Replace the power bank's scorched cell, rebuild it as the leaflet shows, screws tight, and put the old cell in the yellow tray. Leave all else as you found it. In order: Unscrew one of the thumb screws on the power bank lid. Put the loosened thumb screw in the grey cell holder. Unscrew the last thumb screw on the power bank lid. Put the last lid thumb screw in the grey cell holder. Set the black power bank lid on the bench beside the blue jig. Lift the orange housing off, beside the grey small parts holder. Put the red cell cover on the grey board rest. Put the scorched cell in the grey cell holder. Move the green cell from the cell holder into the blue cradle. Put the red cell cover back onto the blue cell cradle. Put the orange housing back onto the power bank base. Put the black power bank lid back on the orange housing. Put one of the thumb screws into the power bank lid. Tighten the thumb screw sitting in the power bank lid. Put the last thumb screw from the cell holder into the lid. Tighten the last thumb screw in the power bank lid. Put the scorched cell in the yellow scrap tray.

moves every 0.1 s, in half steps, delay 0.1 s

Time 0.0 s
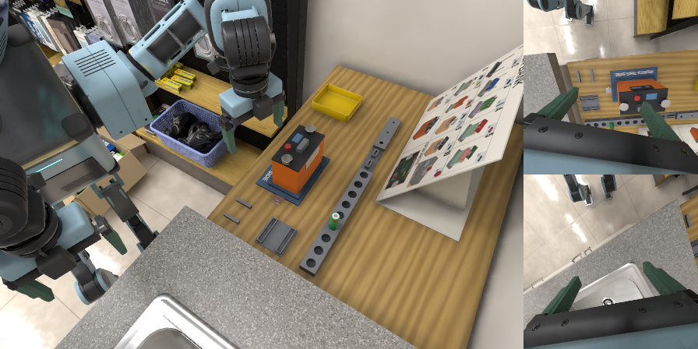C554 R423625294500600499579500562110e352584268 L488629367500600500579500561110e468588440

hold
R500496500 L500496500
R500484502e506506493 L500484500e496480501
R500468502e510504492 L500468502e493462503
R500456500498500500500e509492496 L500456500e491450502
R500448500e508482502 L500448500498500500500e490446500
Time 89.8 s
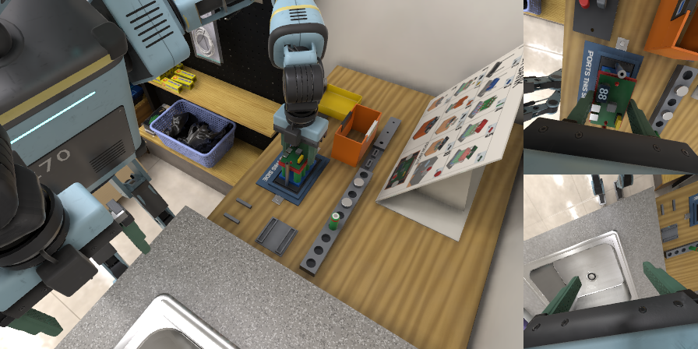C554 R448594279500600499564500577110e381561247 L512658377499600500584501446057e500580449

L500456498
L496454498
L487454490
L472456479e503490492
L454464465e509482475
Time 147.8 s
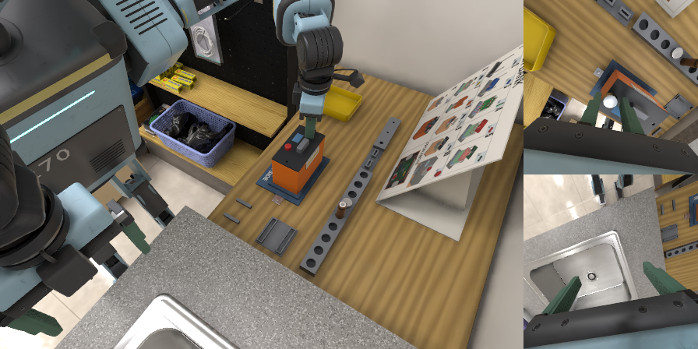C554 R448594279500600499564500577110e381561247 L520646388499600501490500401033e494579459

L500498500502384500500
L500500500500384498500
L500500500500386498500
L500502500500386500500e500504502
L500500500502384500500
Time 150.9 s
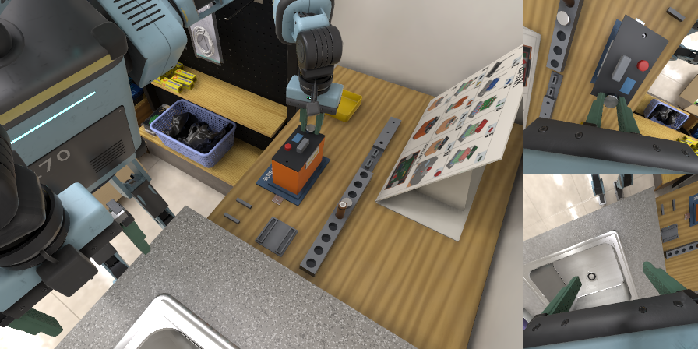C554 R448594279500600499564500577110e381561247 L520646388499600501411499546023e494577459

L500500500500616502500e502508500
L500500500500616502500
L500500500500616502500
L500500500500616502500
L500500500500614502500
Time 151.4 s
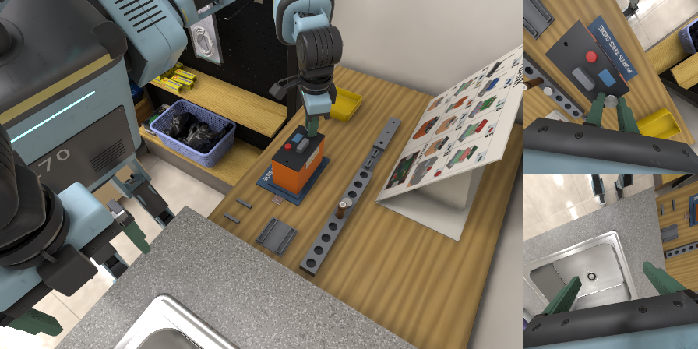C554 R448594279500600499564500577110e381561247 L520646388499600501511499599023e494578459

L500500500500614502500
L500500500498616500500
L500500500498616500500e500510504
L500500500498616502500
L500500500500616502500
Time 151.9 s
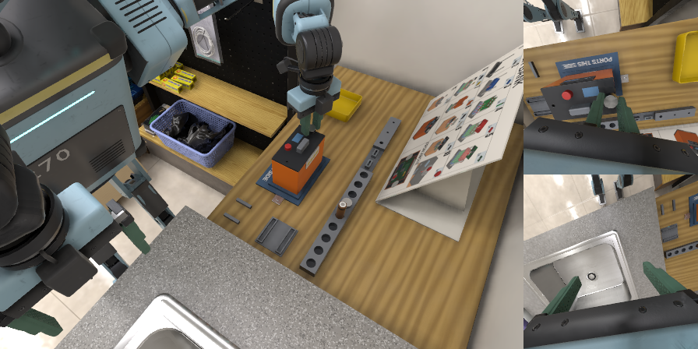C554 R448594279500600499564500577110e381561247 L520646388499600501588500547023e494578459

L500500500500616502500
L500500500500616502500
L500500500500616502500e500506504
L500500500500616502500
L500502500500616502500
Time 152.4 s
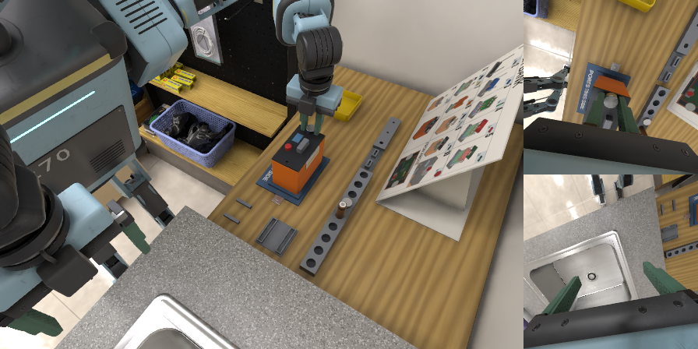C554 R448594279500600499564500577110e381561247 L520646388499600501576501435023e494579459

L500502500500616502500
L500500500500616502500
L500500500500616502500
L500500500500616502500e500506504
L500500500500616502500
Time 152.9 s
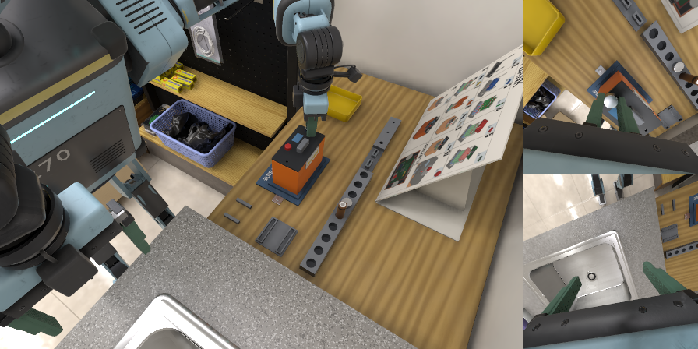C554 R448594279500600499564500577110e381561247 L520646388499600501487501401023e494579459

L500500500498616502500
L500500500498610502500
L500500500498582500500
L500500500498542500510
L500500500500474500500
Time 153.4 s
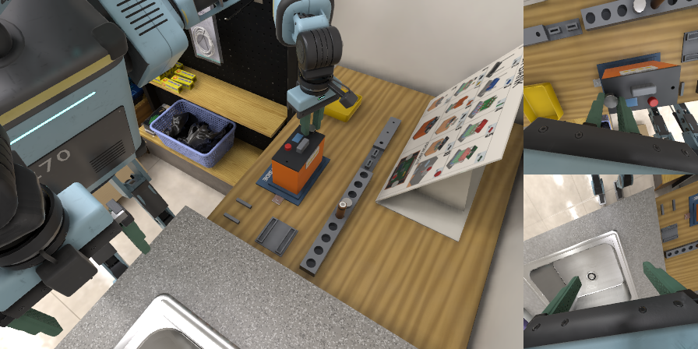C554 R448594279500600499564500577110e381561247 L520646388499600501414500449026e494580459

L500500500500416500500
L500500498500390500500e500502502
L500500500500384500500
L500502500502384500500
L500500500502386500500
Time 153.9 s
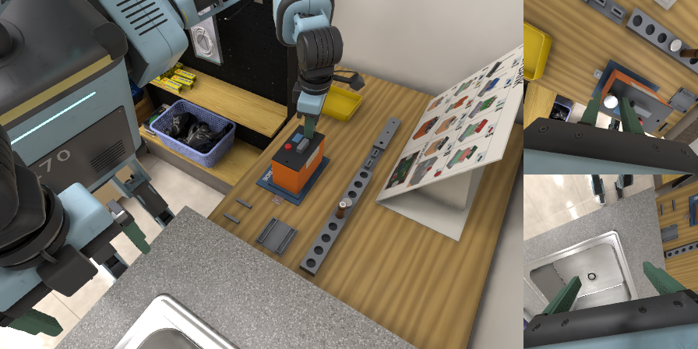C554 R448594279500600499564500577110e381561247 L520646388499600501479500402033e494580459

L500500500500386498500e500502500
L500500500500384498500
L500500500502384500500
L500500500502386500500
L500500500500386500500e500506502
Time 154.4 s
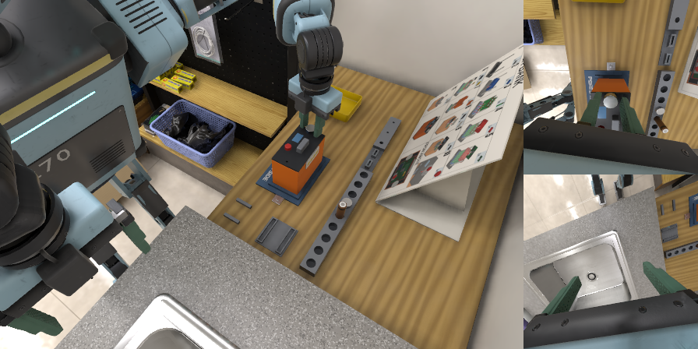C554 R448594279500600499564500577110e381561247 L520646388499600501577502436033e494579459

L500500500500384498500
L500500500502384500500
L500500500500386500500
L500500500500386500500
L498500500502384500500
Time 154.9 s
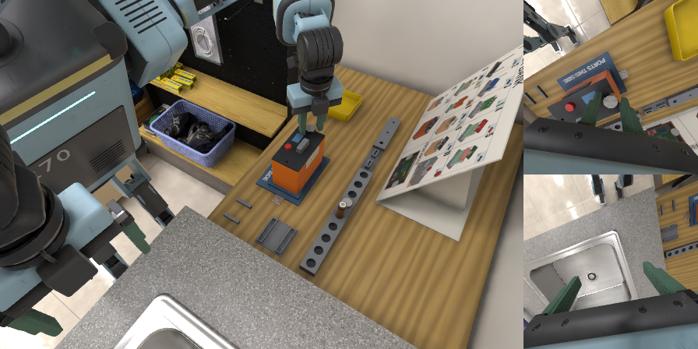C554 R448594279500600499564500577110e381561247 L520646388499600500588501547033e494578459

L500500500502384500500e502500496
L500500500500386498500
L500500500500386498500
L500500500500384500500
L500500500502384500500
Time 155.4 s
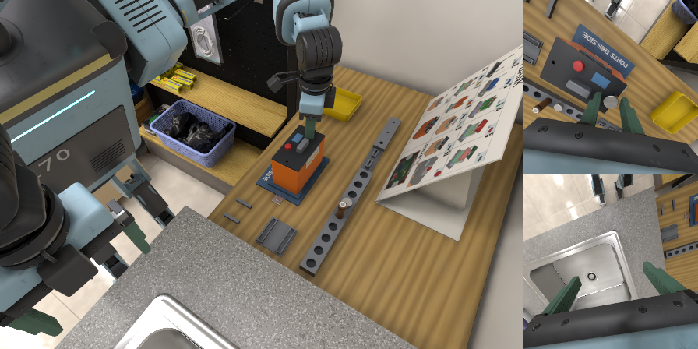C554 R448594279500600499564500577110e381561247 L520646388499600501499499600033e494578459

L500500500502386500500e500502502
L500500500500386500500
L500500502500384498500
L500498500500384498500
L500500500500390500500
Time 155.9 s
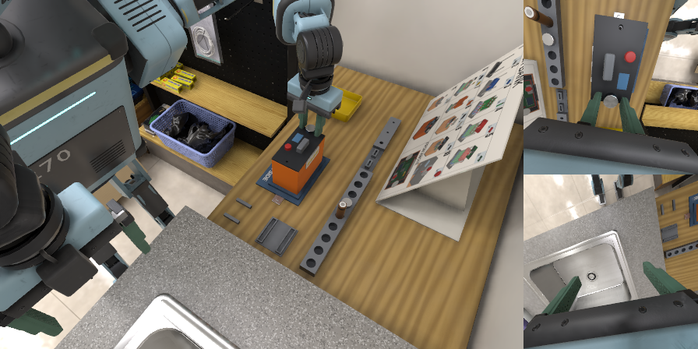C554 R448594279500600499564500577110e381561247 L520646388499600501417499555033e494578459

L500500498500418500500
L500500500502450500479
L500500500502474500500
L500500500500488500500
hold
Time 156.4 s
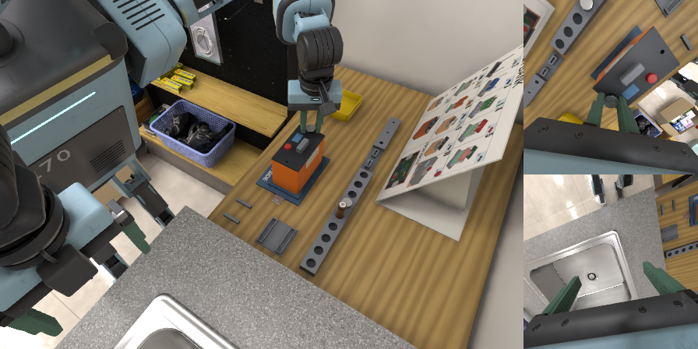C554 R448594279500600499564500577110e381561247 L519646388499600501400499502023e494576459

hold
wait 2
L500500500500548500500e502510500
L500500500498596500500
L500500500498614500500
L500500500498616500500
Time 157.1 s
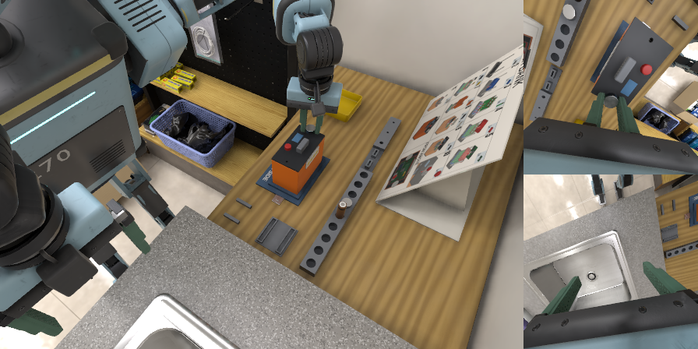C554 R448594279500600499564500577110e381561247 L519646388499600501407499536023e494578459

L500500500500616500500
L500500500500616502500
L500500500498616502500
L500500500498616502500e500508504
L500500500500616500500
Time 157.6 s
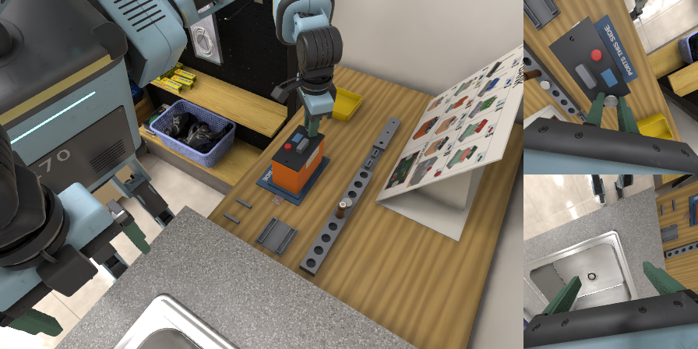C554 R448594279500600499564500577110e381561247 L519646388499600501489499599023e494577459

L500500500498616500500
L500500500498616502500
L500500500500616502500
L500500500500616502500e502508500
L500500500498616502500
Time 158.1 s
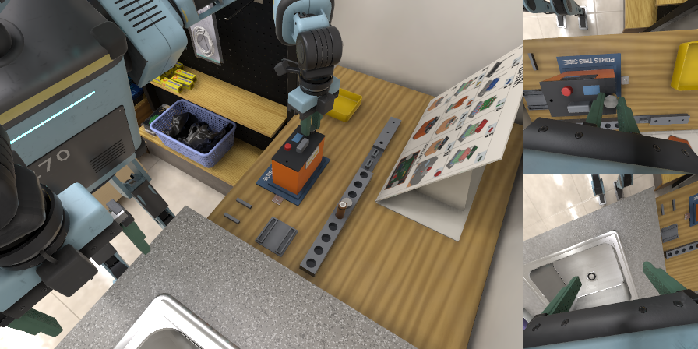C554 R448594279500600499564500577110e381561247 L519646388499600501589500546023e494579459

L500500500498614502500
L500500500498614502500
L500500500500616502500
L500500500500616502500
L500500500500616502500
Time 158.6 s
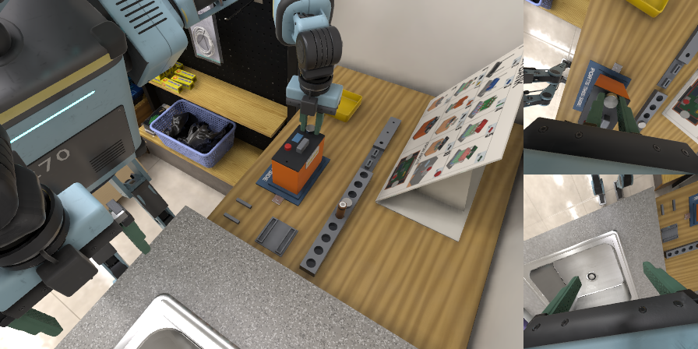C554 R448594279500600499564500577110e381561247 L520646388499600501588501453023e494579459

L500500500500616502500e502506498
L500500500500616502500
L500500500498616502500
L500500500498616500500
L500500500498616500500
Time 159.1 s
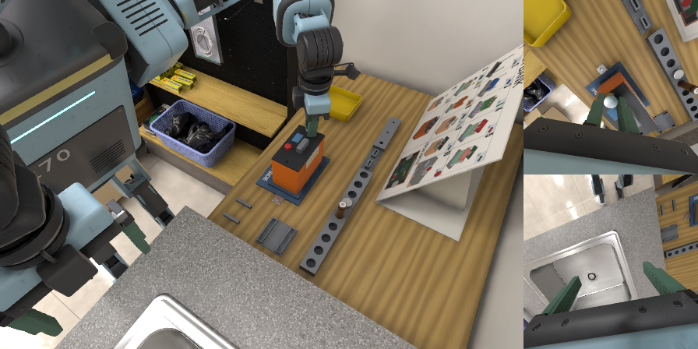C554 R448594279500600499564500577110e381561247 L520646388499600501499501400023e494580459

L500500500498616500500
L500500500498610500500
L500500500498582502500e500506502
L500500500500542502510
L500500500500476500500
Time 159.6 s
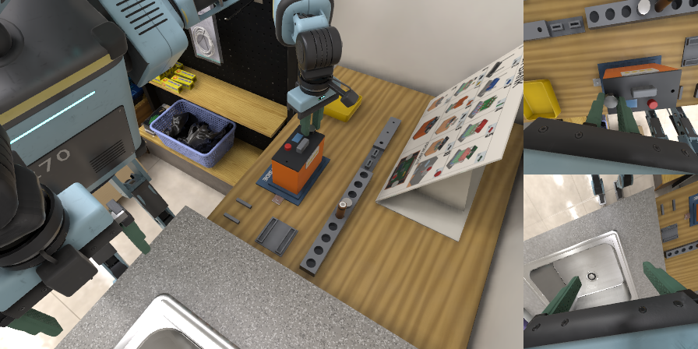C554 R448594279500600499564500577110e381561247 L520646388499600501414500449024e494580459

L500500500500416500500
L500500500500390500500
L500500500500386500500e500504502
L500500498500384500500
L500502500502384500500
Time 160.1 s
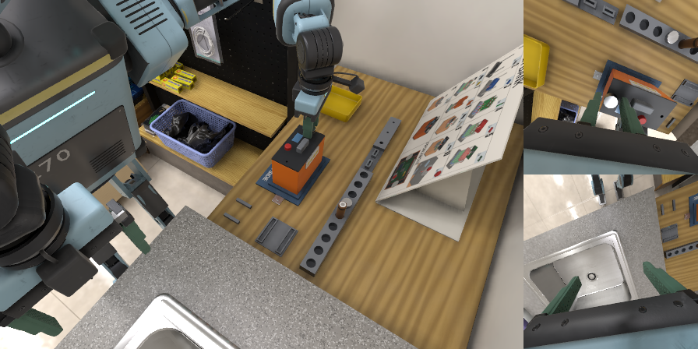C554 R448594279500600499564500577110e381561247 L520646388499600500479500402033e494580459

L500500500502384498500
L500500500500384498500
L500500500500386500500e500504502
L500500500502386500500
L500500500502384500500
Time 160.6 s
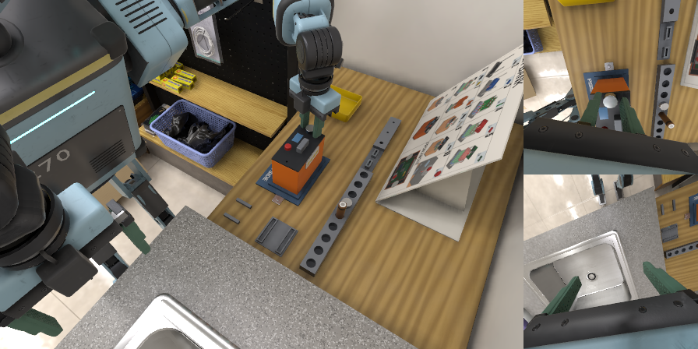C554 R448594279500600499564500577110e381561247 L520647388499600501577501436033e494579459

L500500500500384498500
L500500500500386498500
L500500500500386500500e500502500
L500500500500384500500
L500500500502384500500
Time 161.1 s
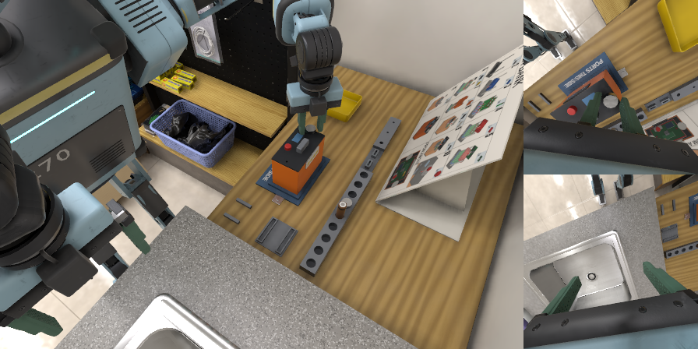C554 R448594279500600499564500577110e381561247 L520647388499600500596501527033e494579459

L500498500502386500500
L500500500500386500500e500502502
L500500500500384500500
L500502502500384500500
L500502500502386498500
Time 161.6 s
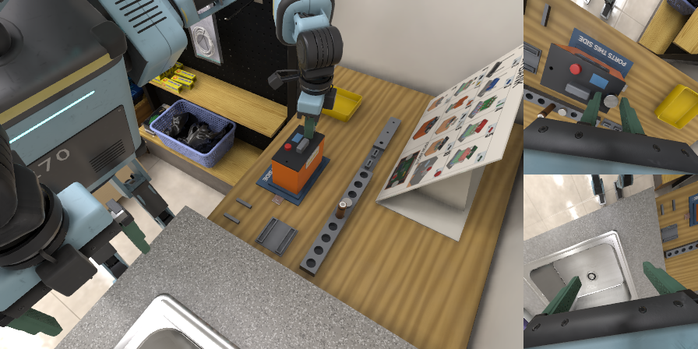C554 R448594279500600499564500577110e381561247 L520646388499600501520500598033e494578459

L498500500502386498500
L500498498500386500500e500500500
L500500500500384500500
L500500500500384500500
L500498500500390498500
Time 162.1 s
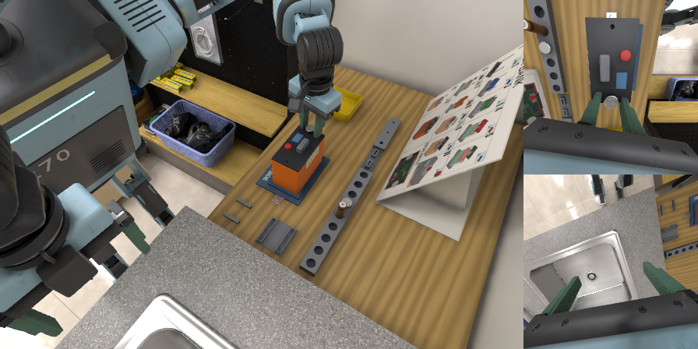C554 R448594279500600499564500577110e381561247 L520647388498600501423498564033e494577459

L500500500500418498500e500504500
L500500500500450500479
L500500500500474500500
L500500500500488500500
L500500500
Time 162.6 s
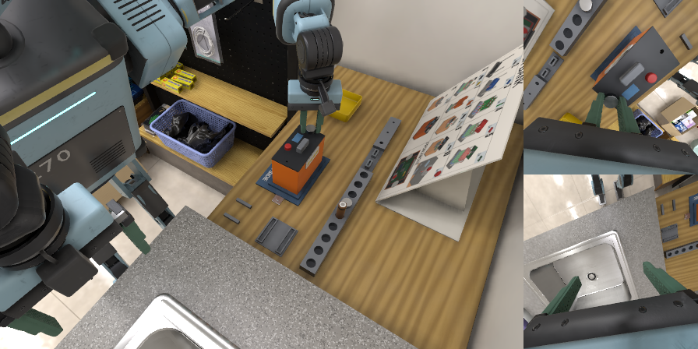C554 R448594279500600499564500577110e381561247 L519647388499600500400499502023e494577459

hold
hold
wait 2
L500500500500548500500
L500500500500596500500
L500500500500614500500
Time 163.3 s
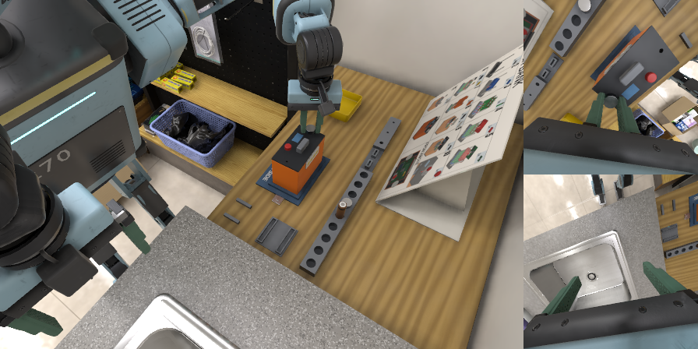C554 R448594279500600499564500577110e381561247 L519647388499600500401499516023e494577459

L500500500500616500500
L500500500500616502500e502510502
L500500500500616502500
L500500500498616502500
L500500500498616502500
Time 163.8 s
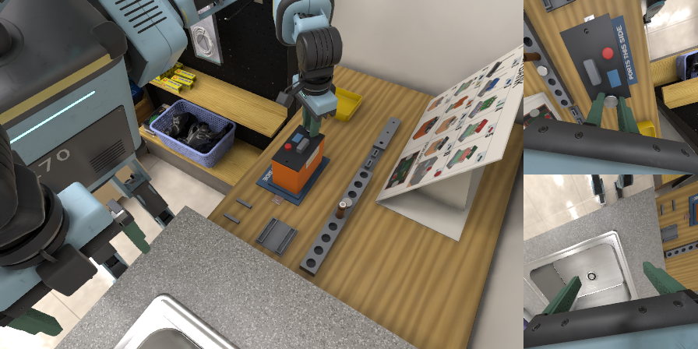C554 R448594279500600499564500577110e381561247 L519647388499600501478499598023e494578459

L500500500500614502500
L500500500498614500500
L500500500498616500500
L500500500500616502500
L500500500500616502500e502506498
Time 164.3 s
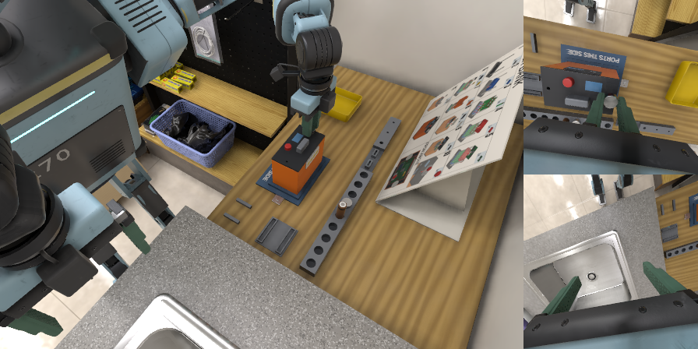C554 R448594279500600499564500577110e381561247 L519647388499600501569500573023e494578459

L500500498498616502500
L500500500498616502500
L500500500498616502500
L500500500500616502500
L500500500500616502500
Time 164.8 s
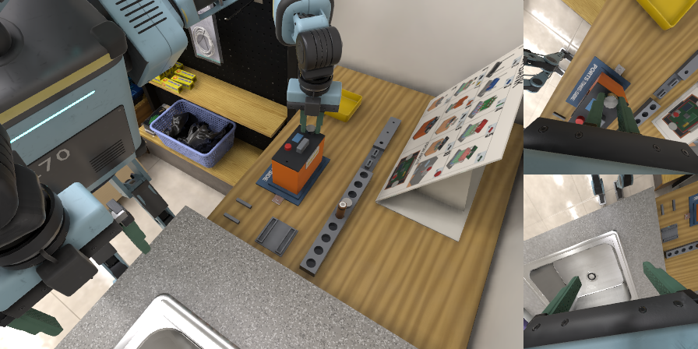C554 R448594279500600499564500577110e381561247 L520647388499600501596501473023e494579459

L500500500500616502500e502506498
L498500500500616502500
L498500500500616502500
L500500500500616502500
L500500500500616502500
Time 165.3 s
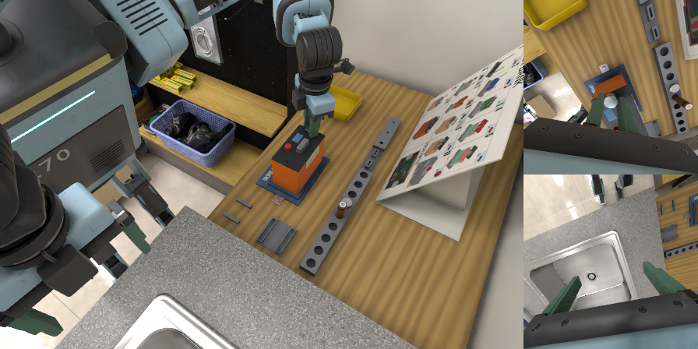C554 R448594279500600499564500577110e381561247 L520647388499600501520501402023e494580459

L500500500500616500500
L500500500498614500500e500508502
L500500500498610502500
L500500500498582502500
L500500500500542502510
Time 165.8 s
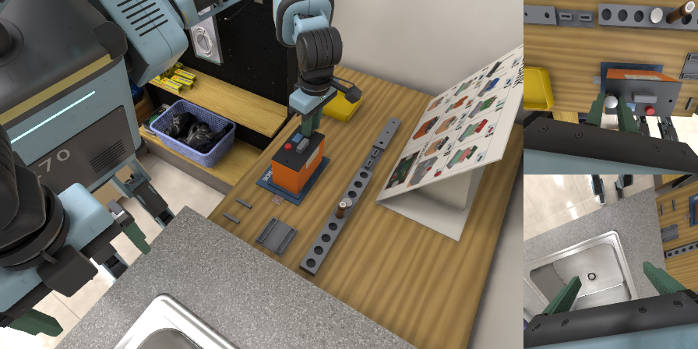C554 R448594279500600499564500577110e381561247 L520647388499600501419500442023e494580459

L500500500500476500500
L500500500500416500500
L500500500500390500500e500504502
L500500500500384500500
L500502500500384500500
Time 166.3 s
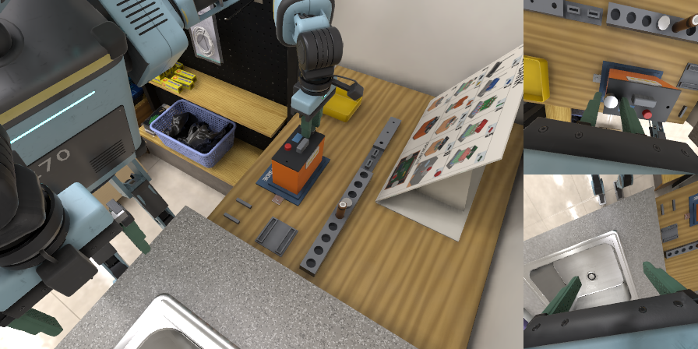C554 R448594279500600499564500577110e381561247 L520647388499600501458500409033e494580459

L500500500500386498500
L498500500502386498500
L500500500502384500500
L500500500500384500500e500502500
L500500500500386500500
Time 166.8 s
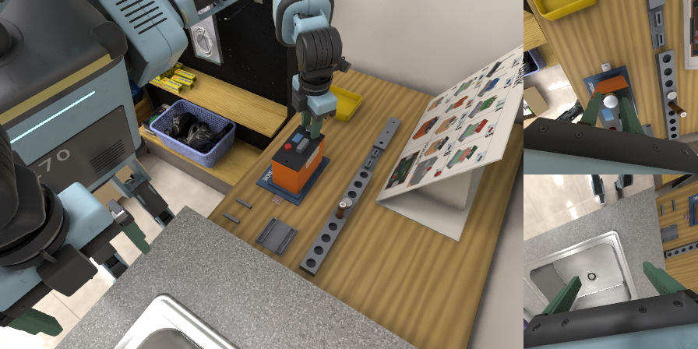C554 R448594279500600499564500577110e381561247 L520647388499600501561501421033e494579459

L500500500502386500500
L500500500502384500500
L500500500500384500500e500502500
L500500500500386498500
L500500500502386500500
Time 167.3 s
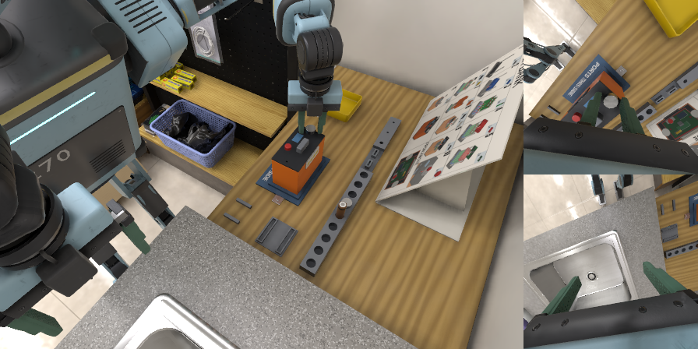C554 R448594279500600499564500577110e381561247 L520647388499600500600501506033e494579459

L500500500502384500500e502500496
L500500500500384500500
L500500500500386500500
L500500500500386498500
L500500500502384498500
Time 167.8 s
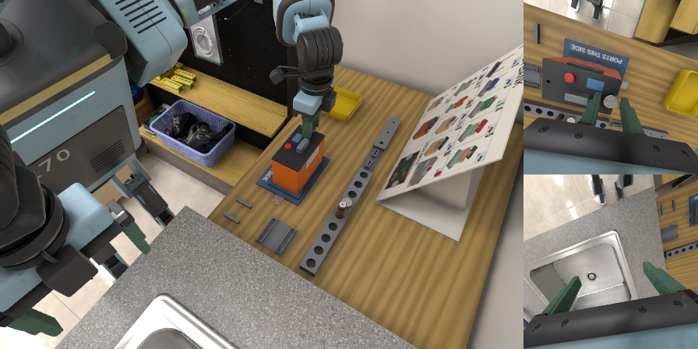C554 R448594279500600499564500577110e381561247 L520647388499600500541500591033e494578459

L500500500502384500500e500500502
L500500500500386500500
L500500500500386500500
L500498500500384498500
L500500500500384498500
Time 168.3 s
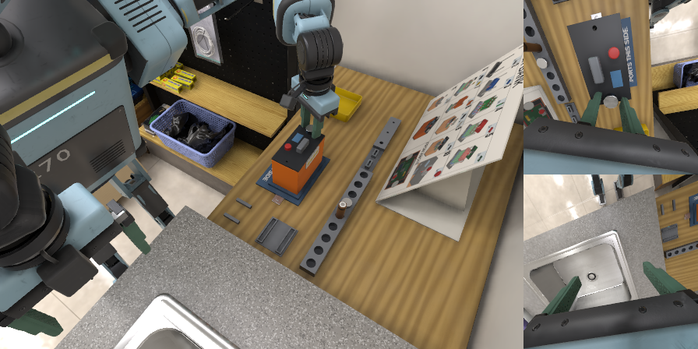C554 R448594279500600499564500577110e381561247 L520647388499600501439499579033e494578459

L500500500500390500500e500502500
L500500500500418500500
L500502500500450500479
L500500500500474500500
L500500500500488500500
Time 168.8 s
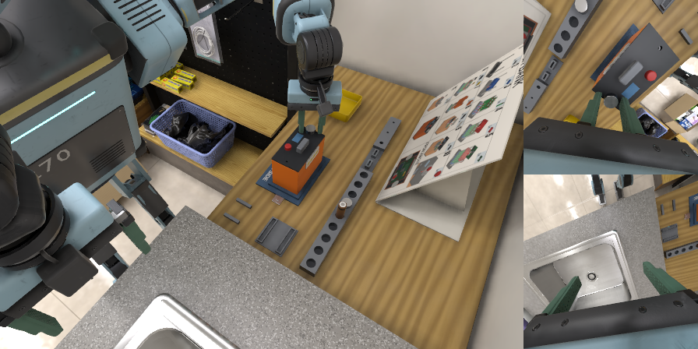C554 R448594279500600499564500577110e381561247 L520647388499600500400499505025e494577459

hold
hold
hold
hold
L500498500500548500500
L500498500500596500500
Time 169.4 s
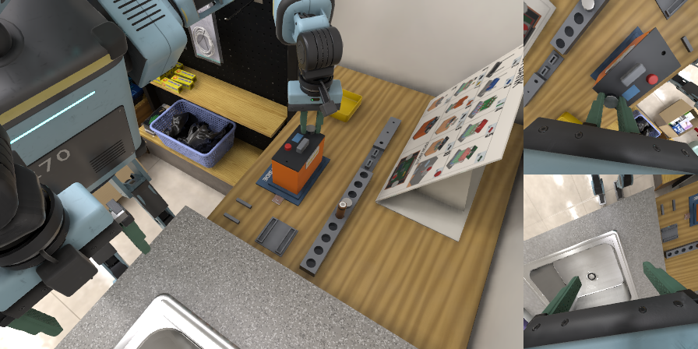C554 R448594279500600499564500577110e381561247 L520647388499600500401499515023e494577459

L500500500500612500500
L500500500500614500500e502506498
L500500500500614500500
L500500500498614502500
L500500500498614502500
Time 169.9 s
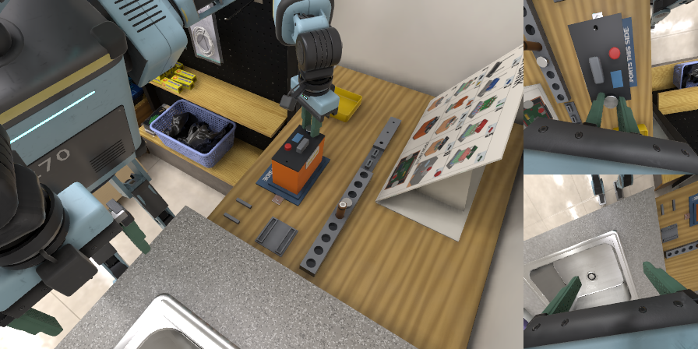C554 R448594279500600499564500577110e381561247 L520647388499600501466499594023e494578459

L500500500500614502500
L500500500500616500500e502506498
L500500500498614500500
L500500500498614502500
L500500500500616502500
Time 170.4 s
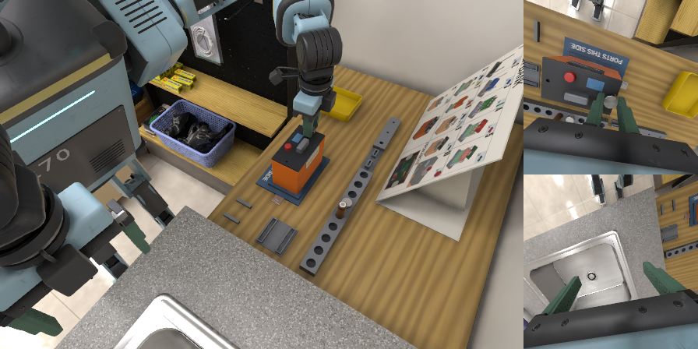C554 R448594279500600499564500577110e381561247 L520647388499600501558500582023e494579459

L500500500500614500500
L500500500498614500500
L500500500498616502500e500508502
L500500500500616502500
L500500500500614502500
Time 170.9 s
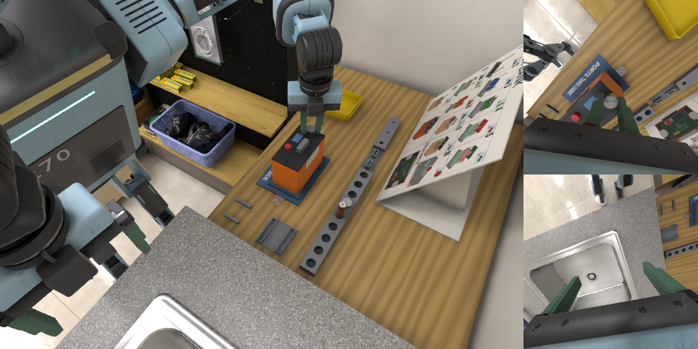C554 R448594279500600499564500577110e381561247 L520647388499600501599501488023e494579459

L500500500500614502500
L500500500498616502500
L500500500498616500500
L500500500500616500500e502508500
L498500500500618500500
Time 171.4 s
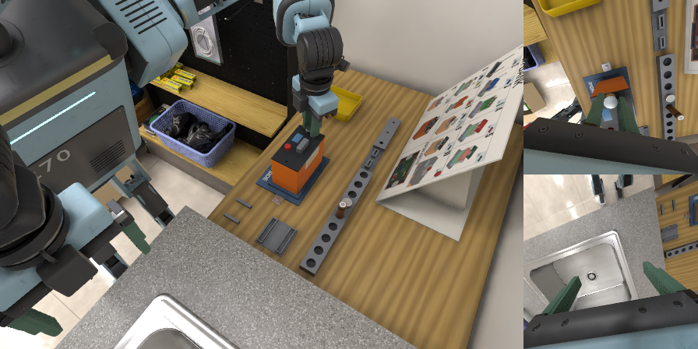C554 R448594279500600499564500577110e381561247 L520647388499600501527501404023e494580459

L498500500500618502500
L498500500500612502500
L500500500500584500500
L502500500498554500500
L500500500498548500500
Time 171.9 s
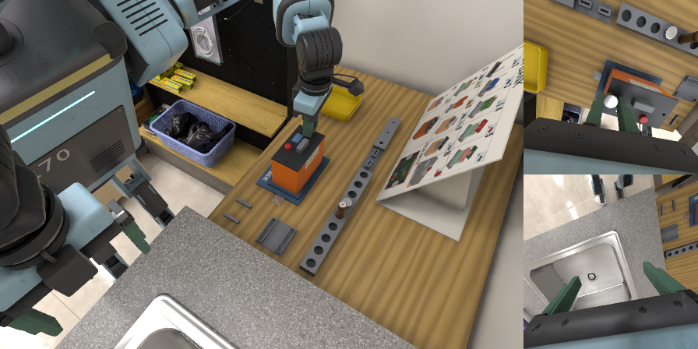C554 R448594279500600499564500577110e381561247 L519647388499600501449500414023e494580459

L500500500500548500500
L500500500500532500500
hold
hold
L500500500500502500510
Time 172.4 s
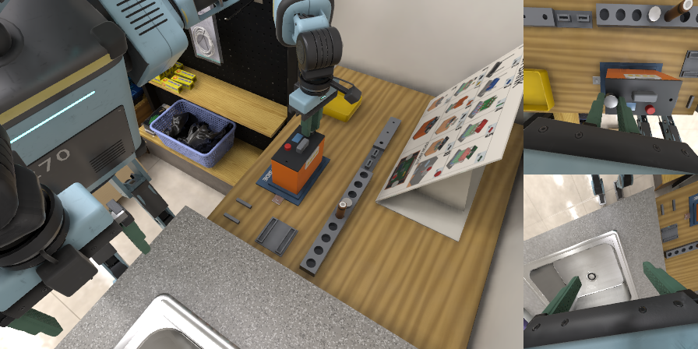C554 R448594279500600499564500577110e381561247 L520647388499600501429500430023e494580459

hold
hold
hold
L500498500
L500486500
L502474496500494500500
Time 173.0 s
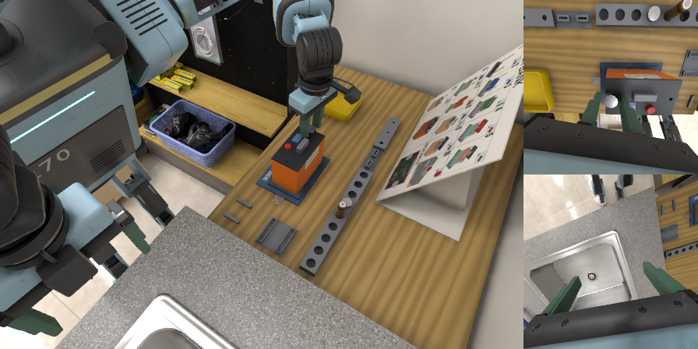C554 R448594279500600499564500577110e381561247 L520646388499600501428500431033e494579460

L508468483500472500500
L516470464500448500500e516470466
L531484439500428500500e530462433
L541502420502418500500
L545522408500414498500
